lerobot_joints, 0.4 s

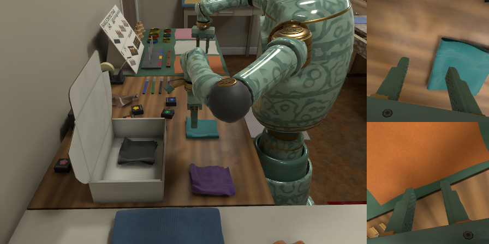R joints 94 76 -91 119 116 -102 -15, 418 -368 113, 0 -1 -100, -100 1 0, 35. L joints 91 66 -93 137 112 -103 115, 354 256 101, -1 1 -100, 20 -98 -1, 51. Torso joints 268. Base. Camera 224 1051 648, 17 -81 -57, -98 -20 0
{"right_j1.pos": 93.8, "right_j2.pos": 76.4, "right_j3.pos": -91.0, "right_j4.pos": 118.7, "right_j5.pos": 116.0, "right_j6.pos": -101.7, "right_j7.pos": -15.0, "right_grip.pos": 32, "left_j1.pos": 90.9, "left_j2.pos": 66.5, "left_j3.pos": -92.5, "left_j4.pos": 136.9, "left_j5.pos": 111.6, "left_j6.pos": -103.4, "left_j7.pos": 115.0, "left_grip.pos": 46, "t1.pos": 267.7, "forward.pos": 0.0, "left.pos": 0.0, "turn_left.pos": 0.0}

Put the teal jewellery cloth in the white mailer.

{"right_j1.pos": 93.9, "right_j2.pos": 76.5, "right_j3.pos": -91.0, "right_j4.pos": 118.8, "right_j5.pos": 116.1, "right_j6.pos": -101.8, "right_j7.pos": -14.9, "right_grip.pos": 32, "left_j1.pos": 89.6, "left_j2.pos": 61.1, "left_j3.pos": -97.6, "left_j4.pos": 141.7, "left_j5.pos": 104.4, "left_j6.pos": -100.7, "left_j7.pos": 124.6, "left_grip.pos": 51, "t1.pos": 267.2, "forward.pos": 0.0, "left.pos": -0.1, "turn_left.pos": 0.0}
